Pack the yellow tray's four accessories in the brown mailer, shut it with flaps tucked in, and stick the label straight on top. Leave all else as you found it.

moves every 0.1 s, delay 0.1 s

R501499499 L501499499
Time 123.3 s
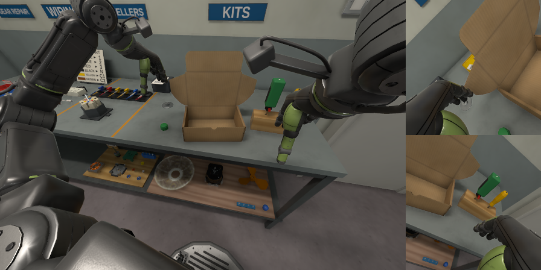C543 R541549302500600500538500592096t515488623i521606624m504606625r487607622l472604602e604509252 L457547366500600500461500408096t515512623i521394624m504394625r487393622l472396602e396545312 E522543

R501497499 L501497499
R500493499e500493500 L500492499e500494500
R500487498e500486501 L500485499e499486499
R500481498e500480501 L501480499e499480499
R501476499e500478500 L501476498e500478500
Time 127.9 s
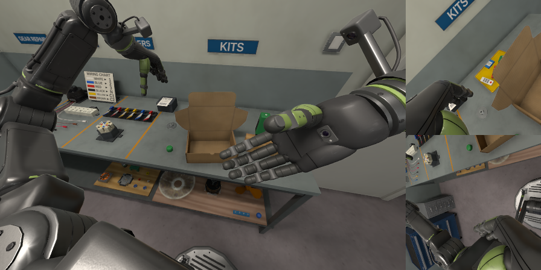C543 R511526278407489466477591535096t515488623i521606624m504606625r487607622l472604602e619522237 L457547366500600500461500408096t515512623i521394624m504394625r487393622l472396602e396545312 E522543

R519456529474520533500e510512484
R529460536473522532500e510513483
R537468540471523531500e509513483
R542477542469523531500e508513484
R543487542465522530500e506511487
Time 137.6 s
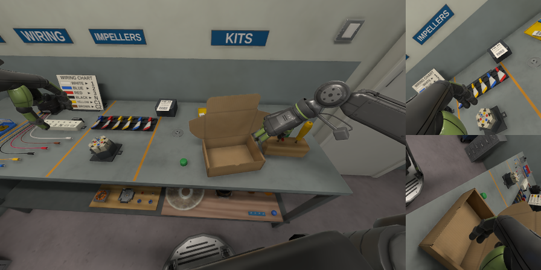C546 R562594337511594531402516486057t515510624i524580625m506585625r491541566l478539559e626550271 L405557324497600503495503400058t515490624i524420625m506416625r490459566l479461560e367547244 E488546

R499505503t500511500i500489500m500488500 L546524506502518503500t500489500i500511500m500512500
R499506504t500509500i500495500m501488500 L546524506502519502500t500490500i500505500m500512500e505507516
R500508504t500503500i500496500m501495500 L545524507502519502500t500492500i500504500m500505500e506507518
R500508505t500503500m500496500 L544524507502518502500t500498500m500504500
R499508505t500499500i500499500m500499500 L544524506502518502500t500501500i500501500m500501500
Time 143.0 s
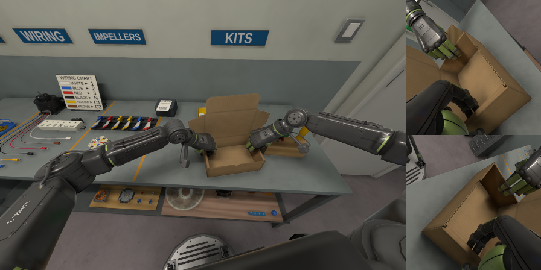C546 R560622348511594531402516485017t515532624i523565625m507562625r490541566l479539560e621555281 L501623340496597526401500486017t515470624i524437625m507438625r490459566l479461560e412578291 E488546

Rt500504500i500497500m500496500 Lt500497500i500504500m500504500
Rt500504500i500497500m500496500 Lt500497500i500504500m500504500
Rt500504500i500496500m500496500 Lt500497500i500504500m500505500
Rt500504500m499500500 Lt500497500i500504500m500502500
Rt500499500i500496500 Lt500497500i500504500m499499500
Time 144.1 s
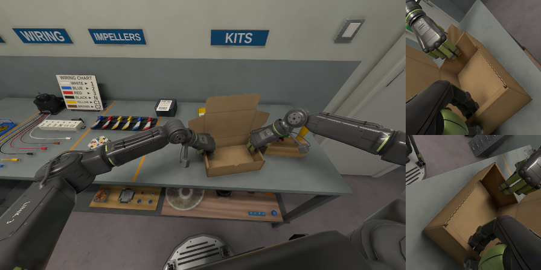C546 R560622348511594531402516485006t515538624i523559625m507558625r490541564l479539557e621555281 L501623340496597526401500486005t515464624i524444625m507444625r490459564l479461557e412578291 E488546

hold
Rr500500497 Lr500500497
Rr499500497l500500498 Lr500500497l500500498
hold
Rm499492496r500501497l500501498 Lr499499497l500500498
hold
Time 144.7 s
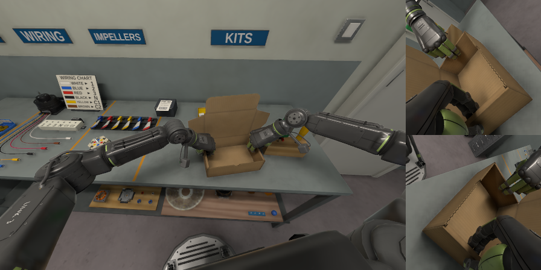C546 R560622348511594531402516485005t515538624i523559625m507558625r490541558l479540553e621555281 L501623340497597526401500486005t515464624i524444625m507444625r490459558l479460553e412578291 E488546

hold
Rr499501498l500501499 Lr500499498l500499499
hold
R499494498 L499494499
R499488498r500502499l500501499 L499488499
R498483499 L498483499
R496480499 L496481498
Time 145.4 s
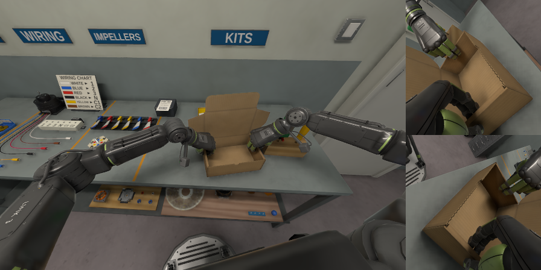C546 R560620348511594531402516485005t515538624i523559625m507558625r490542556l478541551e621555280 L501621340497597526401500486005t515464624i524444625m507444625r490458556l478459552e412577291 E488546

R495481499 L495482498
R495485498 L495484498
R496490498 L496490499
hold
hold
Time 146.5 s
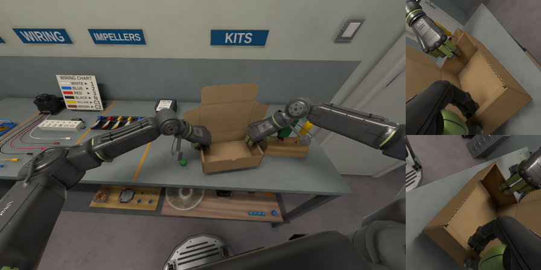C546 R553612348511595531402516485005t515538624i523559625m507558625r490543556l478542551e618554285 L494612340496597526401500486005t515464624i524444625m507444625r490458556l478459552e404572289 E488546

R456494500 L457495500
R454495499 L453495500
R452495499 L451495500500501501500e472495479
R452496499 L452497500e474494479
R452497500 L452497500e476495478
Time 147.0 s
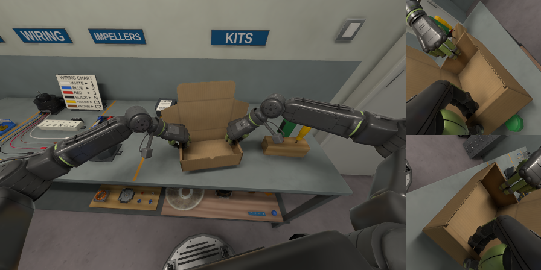C546 R531610348511594531402516486005t515538624i523559625m507558625r490543556l478542551e610553296 L473611341496597526401500486005t515464624i524444625m507444625r490458556l478459552e392571280 E488546

R452498500500501500500 L451498500e478498477
R452499500 L451499500e481499478
R452499500 L451499500500501500500e483498479
R452498500 L451499500e485496481
R453499499501501500500 L452499500
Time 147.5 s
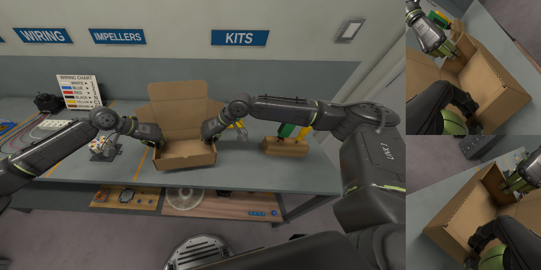C546 R503609349511595531402516487005t515538624i523559625m507558625r490543556l478542551e588553314 L444610342497596526401500487005t515464624i524444625m507444625r490458556l478459552e379569266 E488546

R453500499 L452499500
R453499500 L452499500
R453499500e457500513 L452499500
R455500500e457499510 L454499500
R457502500e458502507 L456502500499501501500
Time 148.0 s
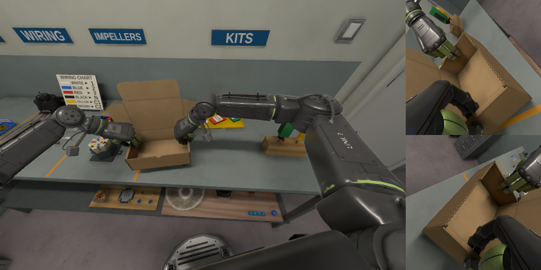C546 R477609349512594531402516488005t515538624i523559625m507558625r490543556l478542551e565553323 L418610342497596526401500487005t515464624i524444625m507444625r490458556l478459552e375568258 E488546

R463507500e463504504 L462507500
R478516500 L476515500
R492522500501501501500 L491521500
R501521500t502513495i499493497 L499520500
R503517500 L502516499
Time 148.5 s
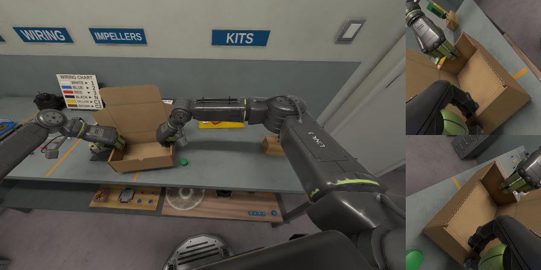C546 R463616349512594531402516488005t515538624i523559625m507558625r490543556l478542551e554556324 L405617343497597526401500488005t515464624i524444625m507444625r490458556l478459552e375570257 E488546

R503512500 L502511499
R502509499 L501508499
R501505499 L500504499
hold
hold
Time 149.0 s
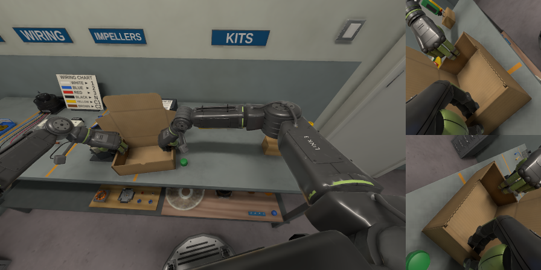C546 R463622349511594531402516488005t516538624i524558624m507558625r490543556l478542551e554560323 L404623343497597526401500488005t515464624i524444625m507444625r490458556l478459552e376572257 E488546

R501499500t501510497i499496499m499494498 L500500499500500500500t502490497i499505499m499506498r500499500
Rt500503499i500498499m500498499 L500499498t501497499i500502499m500502499
R500499500t500499500i500501500m500501500 L499499498t500501500i500499500m500499500r500501500
R500498500t500497500i500503500m500503500 L499499499500500500500t500503500i500497500m500497500r500501500
Rt500495500i500505500m500505500 Lt500505500i500495500m500495500
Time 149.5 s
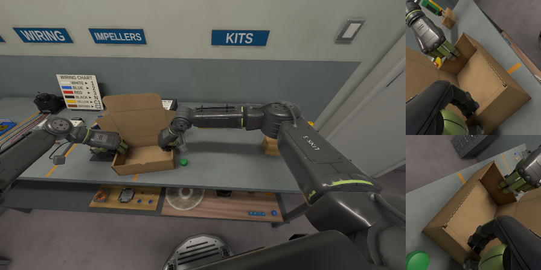C546 R462622349511594531402516489009t515536624i524560625m507560625r490543556l478542551e553560323 L404623343497597526401500488009t516465624i524441625m507441625r490459556l478459552e375572257 E488546

R500497499t500481500i500518501m500518500r500498504l500499504 L501497499t500513500i500487499m500486499r500500503l500501502
R500489499t500471500i500528501m500528500l500499503 L502488499t500510501i500488500m500488500r500501504l500502505
R501478499t500474500r500498507l501498506 L502477499i500492500m500492500r500501507l500501504
R506469500499502500500i500513500r500499504l500499503 L503467499501501499500m500499500e497486502
R511467500499505501500r500500504 L505462498501503498500i500501500r500500504l501500502
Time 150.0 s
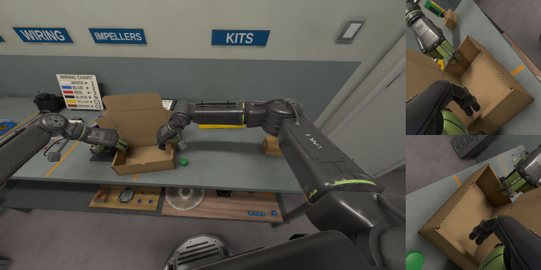C546 R463616349512594531402516489064t515508624i524588626m507587625r490541561l478540555e554558323 L404617343497597526401500488032t515476625i524429625m507429625r490460562l478460556e375571256 E488546

R520474500498510503500r500500502l500500502e520485499 L510460498501508496500e501493503
R528484501497514504500r500500502 L516460498502513493500r500500502l500500502e504491511
R533491502496517504500r500500502 L518461498502515492500l500500502
R533493503496517505500l501500502 L518463498502516492500
R532495504496517504500r500499501 L519466497502516491500
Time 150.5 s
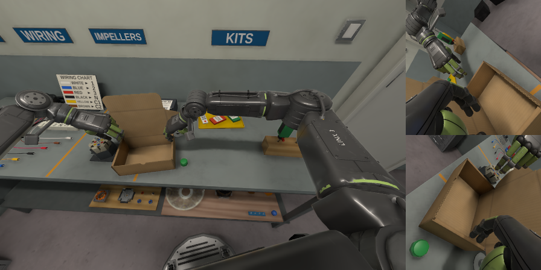C546 R477606350512597522401509514069t515505624i524589626m507589625r490541565l478539558e569551322 L412595342515595528401512512032t515476625i524430625m507430625r490460566l478461559e376564262 E488546

R531494506496517504500r500499501 L518464497502516491500l500500501
R530493509496517504500 L518465497502516491500
R529494512496517504500 L519465497502516491500
R528495515496517504500 L519465498502516491500
R527495518496517504500 L518466498502515492500
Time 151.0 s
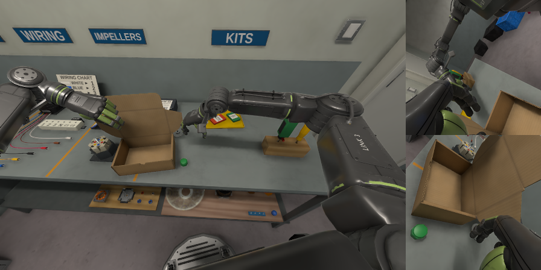C546 R492603356509599511410503544069t515505624i524589626m507589625r490540566l479539559e583552317 L422576341539589524413527541032t515476625i524430625m507430625r490460566l478461560e382560272 E488546

R526494520497517505500 L515472498502512493500
R525494522497517505500e512498494 L511480498501509495500e511490513
R524494523496517504500 L506488498
R523494523496517504500
R519496520497514503500 L500500499500500500500
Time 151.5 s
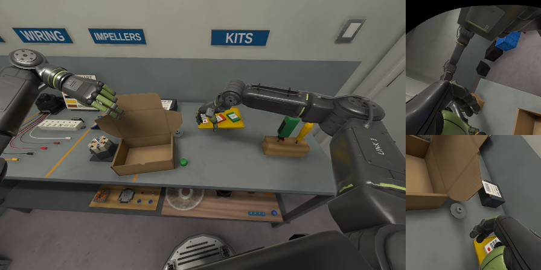C546 R505601367502600502429500570069t515505624i524589626m507589625r490540566l479539559e589551314 L427566340549585519422533553032t515476625i524430625m507430625r490460566l478461560e386556277 E488546

R515497516498511502500 L500500499
R508497508
R503498502500502501500
hold
hold
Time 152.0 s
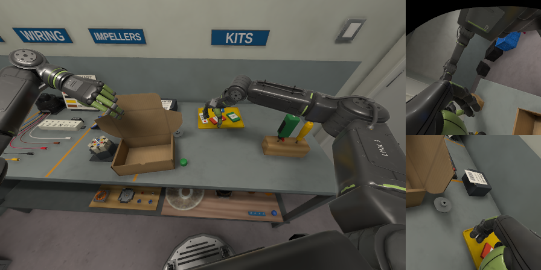C546 R509600372500600500437500577069t515505624i524589626m507589625r490540566l479539559e590552313 L427566340549585519422533553032t515476625i524430625m507430625r490460566l478461560e387556277 E488546

hold
hold
L501499499
L502499499
R501499498
L501499498
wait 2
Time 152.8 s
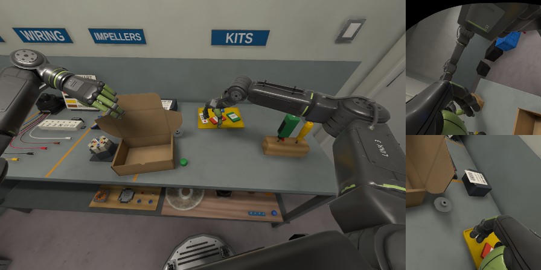C546 R509600372500600500437500577069t515505624i524589626m507589625r490540566l479539559e591552313 L427566340549585519422533553032t515476625i524430625m507430625r490460566l478461560e387556277 E488546

R501499499
R503499499 B501500501
R505499498 B501501503
R507499497500501500500 B502502505
R509499496500502500500 B502502507
R511499496501502500500 B503502509
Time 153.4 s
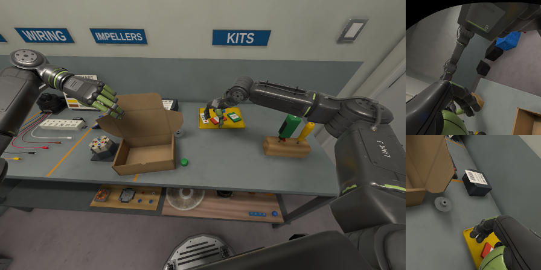C546 R512600371500600500437500578069t515505624i524589626m507589625r490540566l479539559e592552312 L427566340549585519422533553032t515476625i524430625m507430625r490460566l478461560e386556277 E488546

R514499495500502500500 B503503510
R517499495500502500500 B504504511
R518499494500503500500 B505504512
R519499493500503500500 B505504514
R521499492500503499500 B505504516
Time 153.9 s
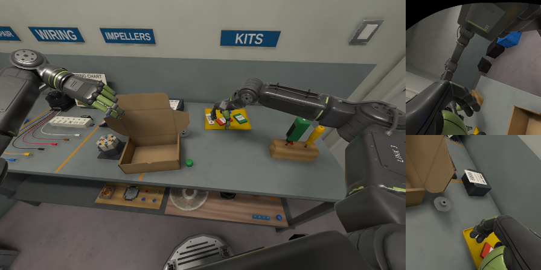C546 R519600369500600500441500580069t515505624i524589626m507589625r490540566l479539559e598552308 L427566340549585519422533553032t515476625i524430625m507430625r490460566l478461560e386556278 E488546

R523499491500503499500e516497487 B506505517
R525498490500504500500e517496485 B507505518
R526499489500504500500 B507506519
R527500489500504500500 B507506520
R528499488499504500500 B507506521
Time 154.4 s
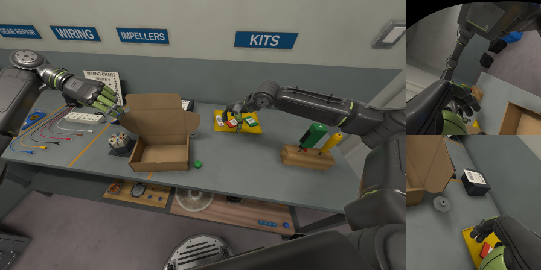C546 R533601364500600500447500585069t515505624i524589626m507589625r490540566l479539559e609551298 L427567340549585519422533553032t515476625i524430625m507430625r490460566l478461560e386556277 E488546

R528498486500504500500 B507506522
R529499485500504500500 B508507522
R530499485500505500500 B508507523
R530499485500505500500 B508507524
R531499483500505500500 B509507524
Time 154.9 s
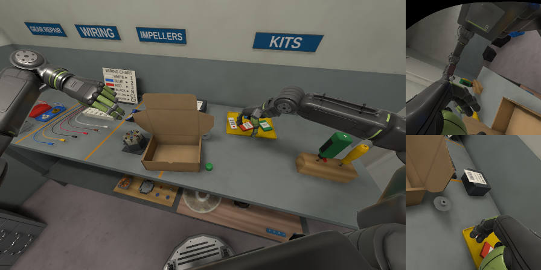C546 R549601357500600501454499589069t515505624i524589626m507589625r490540566l479539559e619552285 L427567340549585519422533553032t515476625i524430625m507430625r490460566l478461560e385556277 E488546

R531498482499505500500 B509508524
R530499482499505500500 B509508524
R529499481500505499500 B508507525
R529498481500505499500 B508507525
R530498480500504500500 B508507524
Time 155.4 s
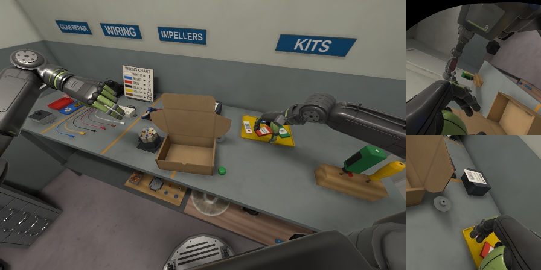C546 R566600348500600500463500593069t515505624i524589626m507589625r490540566l479539559e626551268 L427567340549585519422533553032t515476625i524430625m507430625r490460566l478461560e386556277 E488546

R529499480500504500500 B509507524
R527499480500505500500 B509507523
R526499481499505500500e505502469 B508507523
R525499480499504500500e504503469 B508507522
R524498479500504500500e502501469 B508507522
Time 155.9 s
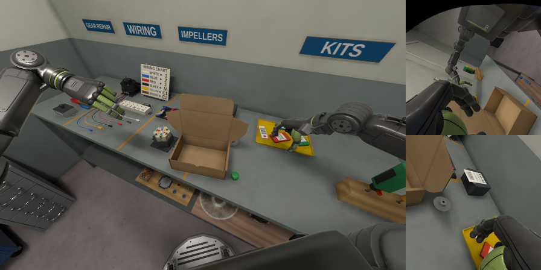C546 R581600338500600500471500596069t515505624i524589626m507589625r490540566l479539559e629551249 L427566340549585519422533553032t515476625i524430625m507430625r490460566l478461560e386556277 E488546

R523498480500504500500e500499472 B507506521
R521499482500504500500e499500474 B507506520
R520499482500504500500e499501474 B507505519
R519499482500504500500e497501475 B506505518
R517499483500503500500e497501477 B505505516
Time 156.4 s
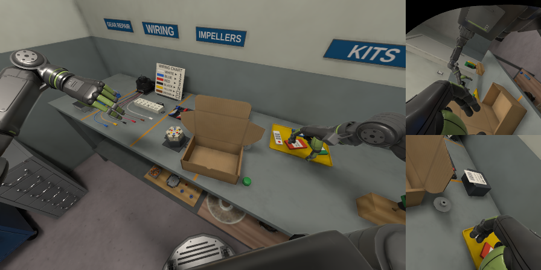C546 R594600328500600500478500598069t515505624i524589626m507589625r490540566l479539559e629551234 L427566340549585519422533553032t515476625i524430625m507430625r490460566l478461560e386556278 E488546

R515499484500503500500 B505505515
R514498485500503499500 B505504514
R512499487500503499500 B505503513
R511499489 B504503511
R510499490500502500500 B503503509
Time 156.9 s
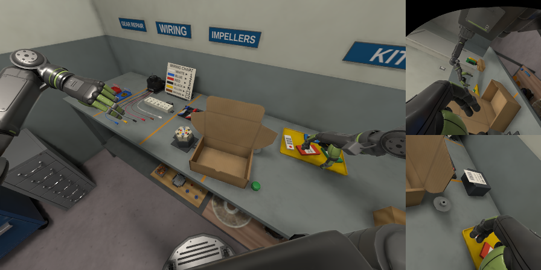C546 R601600321501600500484500599069t515505624i524589626m507589625r490540566l479539559e627551224 L427566340549585519422533553032t515476625i524430625m507430625r490460566l478461560e386556278 E488546

R508499491 B503503507
R505499492500501500500 B502502506
R504499495 B501501505
R503499497 B501501503
hold
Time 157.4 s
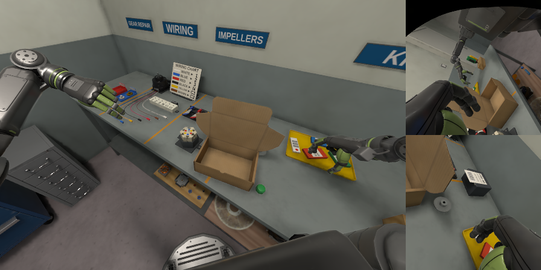C546 R605600317500600500486500599069t515505624i524589626m507589625r490540566l479539559e626551219 L427566340549585519422533553032t515476625i524430625m507430625r490460566l478461560e387556278 E488546

hold
R499498499
hold
hold
hold
R507502506500501500500t500498500i500501499m500502500
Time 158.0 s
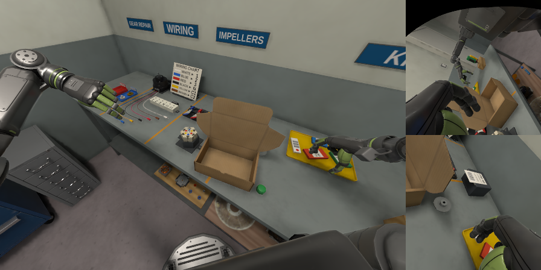C546 R605600317500600500485500599069t515505624i524589626m507589625r490540566l479539559e625551219 L427566340549585519422533553032t515476625i524430625m507430625r490460566l478461560e386556278 E488546

R516505515500502500500
R525509524500503500500
R531511530500504500500i500501500
R535513534500504500500
R537513535500504500500
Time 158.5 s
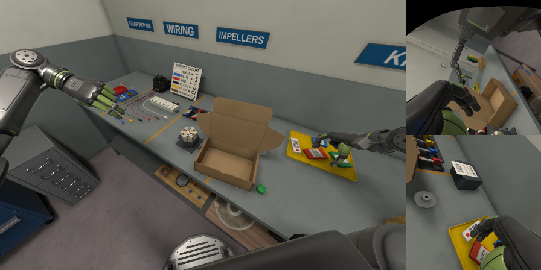C546 R619606331500600499491501600073t515503624i524591625m507591625r490540566l479539559e629550232 L427566340549585519422533553032t515476625i524430625m507430625r490460566l478461560e386556278 E488546

R537513534501505499500e505504535
R536514533501505499500e502504535
R532518530501504499500e500503535
R526524524501503499500
R515524514501502499500
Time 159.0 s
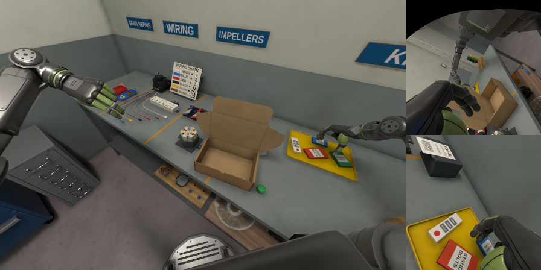C546 R637615348500600500498500600073t515503624i524591625m507591625r490540566l479539559e629551250 L427566340549585519422533553032t515476625i524430625m507430625r490460566l478461560e386556278 E488546

R506519504
R501510499
hold
hold
R499499499
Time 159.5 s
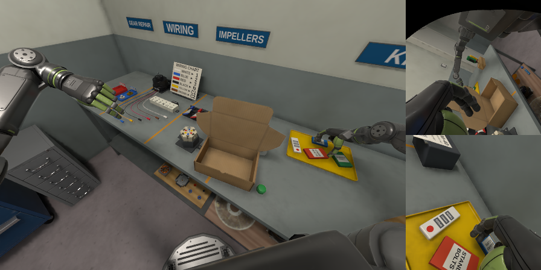C546 R639621349500600500499500600073t515503624i524591625m507591625r490540566l479539559e629552253 L427566340549585519422533553032t515476625i524430625m507430625r490460566l478461560e386556278 E488546

R499501499t500498500i500502500m500502500
R500510500
R500519501
R500523501
R500523500
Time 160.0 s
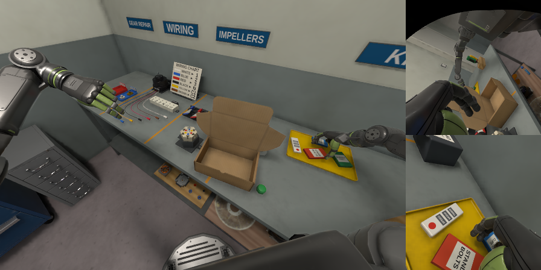C546 R639628350500600500499500600076t515501624i524593625m507592625r490540566l479539559e629552257 L427566340549585519422533553032t515476625i524430625m507430625r490460566l478461560e386556278 E488546

R500519500500500500500
R499514499
R499506499
hold
hold
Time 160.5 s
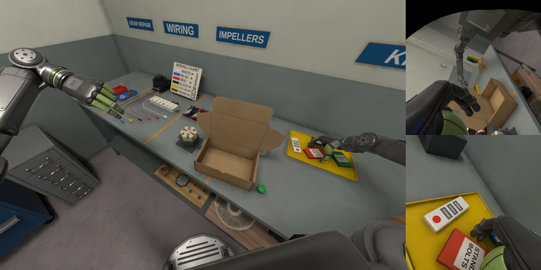C546 R640634351500600501500499600076t515501624i524593625m507591624r490540566l479539559e629553260 L427566340549585519422533553032t515476625i524430625m507430625r490460566l478461560e387556278 E488546

Rm500502501
Rt500506500i500494500m500495501
R499501497
R500498497i500494500m500494501
R500498497t500506500i500494500
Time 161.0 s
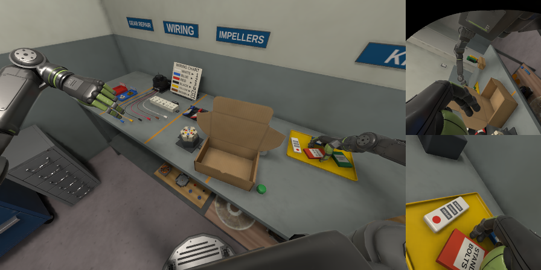C546 R640634351500600501499499600067t515506624i524587625m507589625r490540566l479539559e628553259 L427566340549585519422533553032t515476625i524430625m507430625r490460566l478461560e387556278 E488546

Rt500505500i500494500m500495500
Rt500505500i500494500m500495500
Rt500505500i500495500m500495500
Rt500499500i500500501m500495500
Rt500499500m500495500
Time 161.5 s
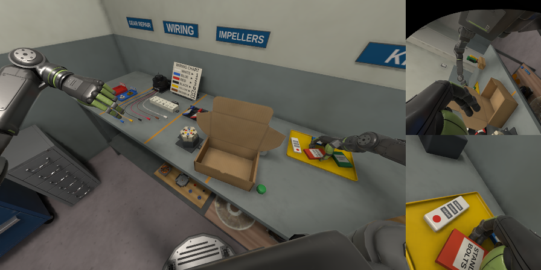C546 R639634350500600500499500600056t515510624i524581625m507582625r490540566l479539559e628552259 L427566340549585519422533553032t515476625i524430625m507430625r490460566l478461560e386556278 E488546

Rm500495500
R499499499t500504500i500498500m499500500
Rt500510499i499496499m500499499r500500498l500500499
R499498499t500515499i499493499m500497499r500500497l500500497
R499493499m500494499
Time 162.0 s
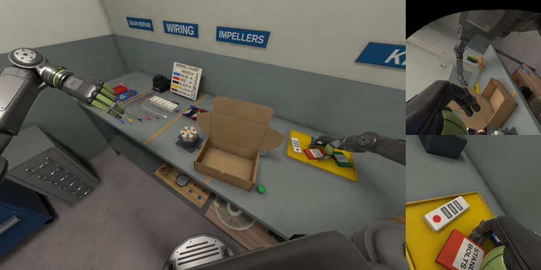C546 R639634350500600500499500600055t515511624i524581626m506581625r490540565l479540559e628552259 L427566340549585519422533553032t515476625i524430625m507430625r490460566l478461560e386556278 E488546

R499485499t501513499i500492499m500492499r500500497
R499478500i500491499r500500497l501501498
R499475499t501513499l501501498
R499479499i499493500r500500497l501501498
R500485499l500500498
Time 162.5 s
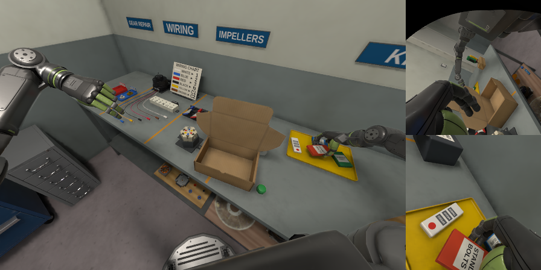C546 R639624350500600500499500600053t515512624i524580625m506580625r490540561l479540555e629552255 L427566340549585519422533553032t515476625i524430625m507430625r490460566l478461560e386556278 E488546

R499491500r500501497l500500498
hold
R499498499r500501498l500501498
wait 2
Rr499501499l500501499
R499498499
hold
Rr500502499
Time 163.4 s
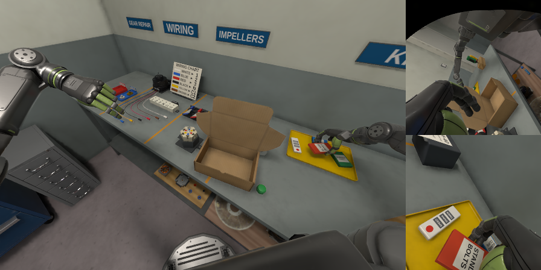C546 R639622350500600500499500600053t515512624i524580626m506580625r490542556l478542551e629551255 L427566340549585519422533553032t515476625i524430625m507430625r490460566l478461560e386556278 E488546

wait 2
R497487497500499500500
R492477494500498500500
R479476484500493500500e502501480 Le501499501
R465481475500487500500e501503471
R457487469500484500500
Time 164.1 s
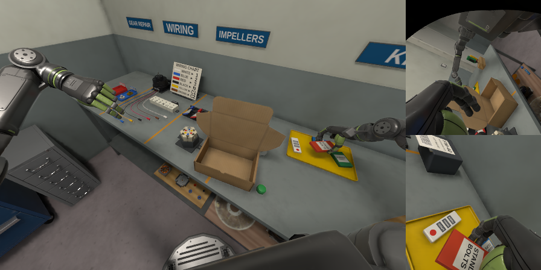C546 R633615346500600500492500600053t515512624i524580626m506580625r490543556l478542551e630552246 L427566340549585519422533553032t515476625i524430625m507430625r490460566l478461560e386556278 E488546

R454491466499483501500
R453492466500482501500
R453493466500482501500
R453493466499482501500e497502478
R453493466499482501500
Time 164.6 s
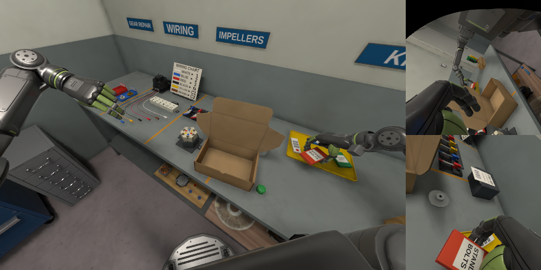C546 R609611328500600500461500592053t515512624i524580626m506580625r490543556l478542551e629552232 L427566340549585519422533553032t515476625i524430625m507430625r490460566l478461560e386556278 E488546

R453492467500482501500
R452492469500483500500
R449493475500483500500e499500498
R446494482499484501500e502503510
R445495493499485501500
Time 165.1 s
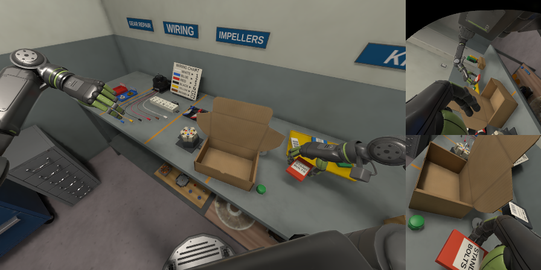C546 R586608314501600501436500577053t515512624i524580626m506580625r490543556l478542551e628552227 L427566340549585519422533553032t515476625i524430625m507430625r490460566l478461560e387556279 E488546

R445497503500487501500
R446498513500489501500
R447498519500490500500
R449498524500491500500
R450499525500492501500
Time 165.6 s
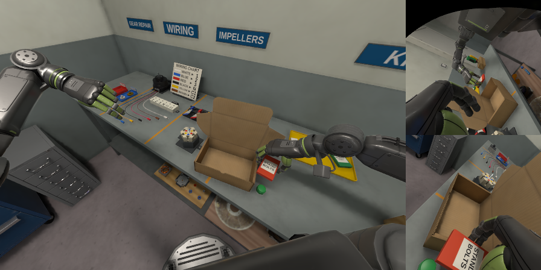C546 R556607317500600500420501559053t515512624i524580626m506580625r490543556l478542551e629551251 L427566340549585519422533553032t515476625i524430625m507430625r490460566l478461560e387556278 E488546

R450499525500493501500
R450499525501493500500
R450498525501492500500e470498560
R452501524501492500500
R458512521501493500500
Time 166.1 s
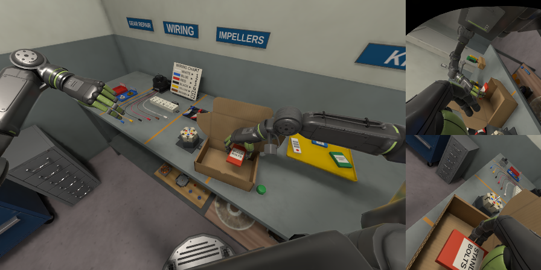C546 R527607333500600499411501545053t515512624i524580626m506580625r490543556l478542551e614551292 L427566340549585519422533553032t515476625i524430625m507430625r490460566l478461560e387556278 E488546

R466527516500495501500
R481540509501497501500
R495547502
R502540498
R503529498e496510502
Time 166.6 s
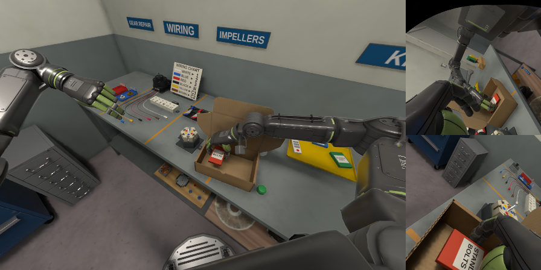C546 R515623339500600500408500539053t515512624i524580626m506580625r490543556l478542551e605558302 L427566340549585519422533553032t515476625i524430625m507430625r490460566l478461560e387556277 E488546

R501519499
R500513499
R500507499
R501501499
hold
